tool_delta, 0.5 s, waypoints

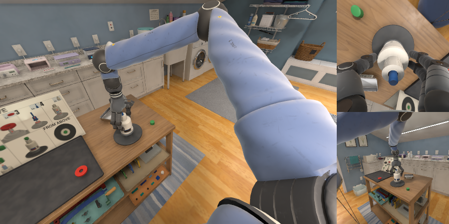R -259 533 545, 0 100 0, -23 0 -97, 80, tips 0 -52 176, 15 51 178, -15 50 178. Camera 1431, 0 65 76, 100 0 0

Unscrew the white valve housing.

R500500500500500513473t500524496i500482498m500482498
